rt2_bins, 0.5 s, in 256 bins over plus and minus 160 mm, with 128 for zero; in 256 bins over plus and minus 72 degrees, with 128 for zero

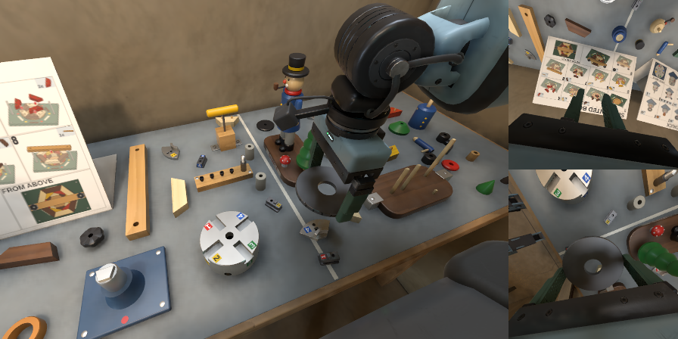R 388 -228 123, 1 -1 -100, 99 -15 1, 103. L 466 383 311, 58 1 -81, 0 100 1, 33. Base. Head -20 45. Camera 205 -28 407, 66 -24 -71, -35 -94 0

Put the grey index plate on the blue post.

0 136 224 135 128 128 157 38 128 128 128 128 128 128 179 128 128 128 128 128
